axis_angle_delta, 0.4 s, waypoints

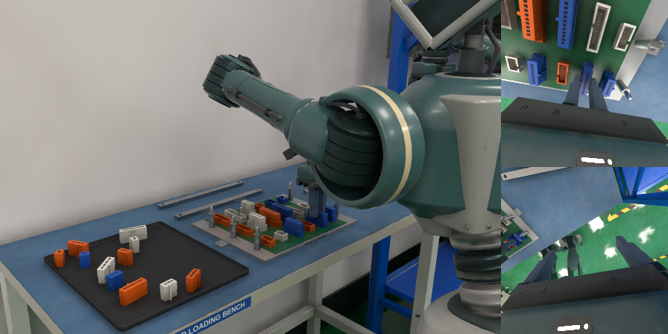R 363 -357 272, -1 0 -100, -13 -99 0, 110. L 391 -10 45, 0 0 -100, 17 -99 0, 17. Base. Camera -439 720 483, 81 -52 -29, -54 -84 1

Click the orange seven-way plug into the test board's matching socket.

right position: 0.0 0.0 0.0
left position: 0.0 0.0 0.2; gripper: 3.2
base: 0.0 0.0 0.0
